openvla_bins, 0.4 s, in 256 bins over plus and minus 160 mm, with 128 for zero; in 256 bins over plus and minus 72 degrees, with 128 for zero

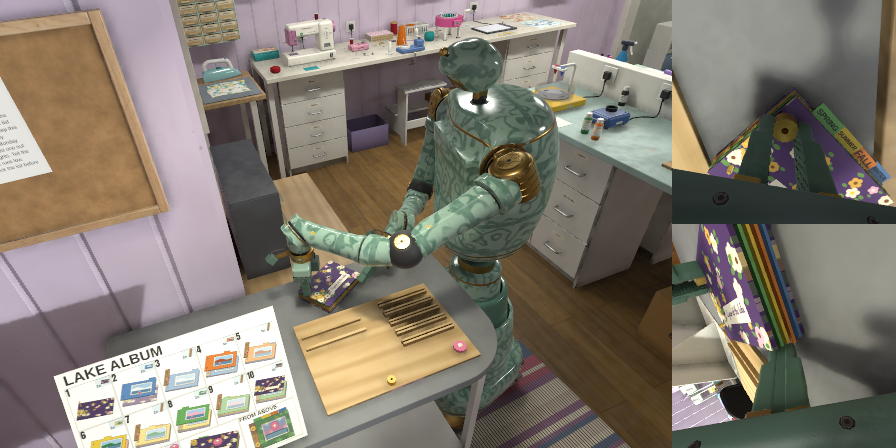R 80 167 1322, -59 80 -11, 45 44 78, 0. L -84 187 1274, 8 81 59, 2 -59 81, 19. Base. Camera 936, -7 -81 -59

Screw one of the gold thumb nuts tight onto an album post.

128 128 128 128 128 128 0 128 128 128 128 130 129 74 128 128 128
